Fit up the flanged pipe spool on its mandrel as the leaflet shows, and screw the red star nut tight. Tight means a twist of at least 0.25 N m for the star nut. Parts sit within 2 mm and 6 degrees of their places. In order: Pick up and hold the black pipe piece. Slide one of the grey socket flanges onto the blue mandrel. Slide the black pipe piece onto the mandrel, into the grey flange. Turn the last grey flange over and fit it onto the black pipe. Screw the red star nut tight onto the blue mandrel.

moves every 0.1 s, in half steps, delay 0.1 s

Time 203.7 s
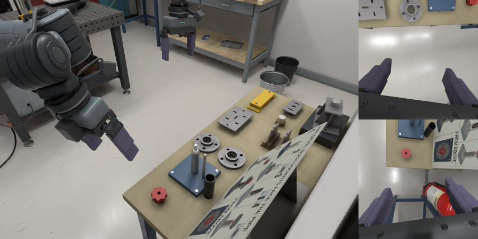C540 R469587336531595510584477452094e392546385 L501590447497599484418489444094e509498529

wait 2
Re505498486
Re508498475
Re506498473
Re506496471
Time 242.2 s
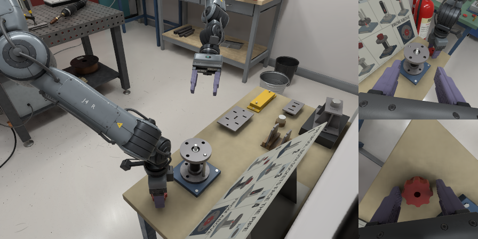C540 R486665359500600500491500600064e425552365 L522607415482553417402500521062e538529537

hold
hold
R500500500500500500460
R500500500500500500460
R500500500500500500490
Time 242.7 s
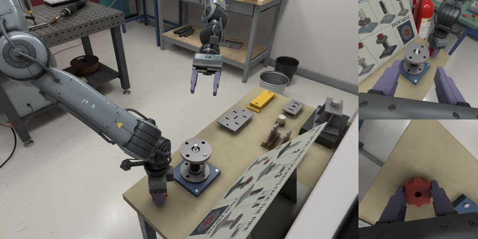C540 R486665359500600500491500600045e425552365 L522607415482553417402500521062e538529537

R500500500500500500490
R500500500500500500490
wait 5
R500486500500494500500
R502470502500486500500
R506456501500468500500
R508448505500446500500
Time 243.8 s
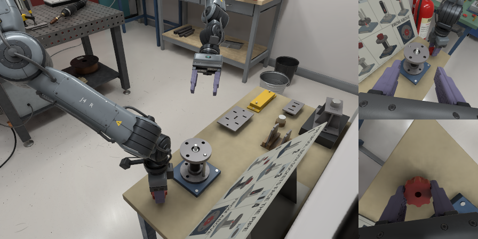C540 R486662359500600500486500599045e423551363 L521607415482553417402500521062e538529537

R513446509500424500500e507466465
R515446513500410502500
R517446511500402502500
R515448513502396502500
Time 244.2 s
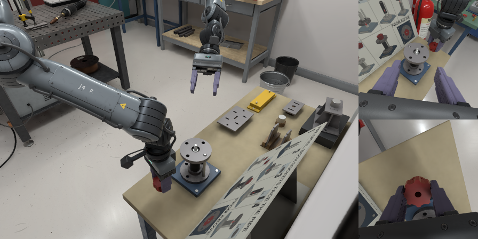C540 R489650361500600499436501577045e424545356 L522607415482553417402500521062e538528537

R515450513502396500500
R517448513500398500500
R517448513500398500500
R517448513502396500500
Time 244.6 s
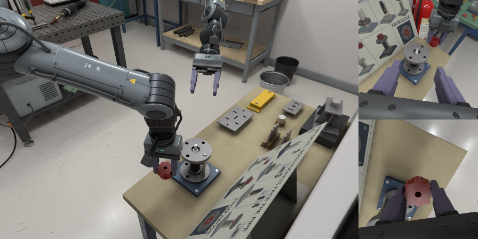C540 R492639364501600500400501508045e428536350 L521607415482553417402500521062e538528537

R515450513500396502500
R519452514500396502500
R524458518500398500500e538452497
R526466522500398500500
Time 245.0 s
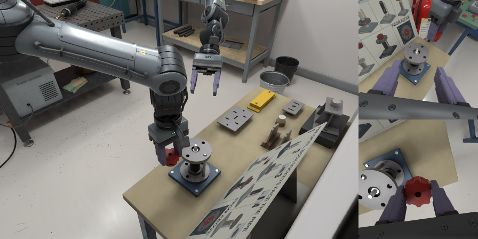C540 R496627367500600500425500433045e433526347 L521607415482553417402500521062e538528537

R532478525502396500500
R539488531502396502500
R543494532500396500500
R543498532500398500500
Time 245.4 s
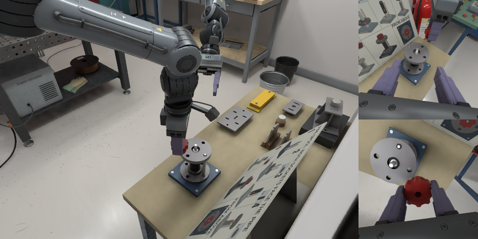C540 R503622373500600501495501400045e443517350 L521607415482553417402500521062e538529537

R539504531500402500500
R534508527500408500500
R526512520500426500500
R517514513502446500500
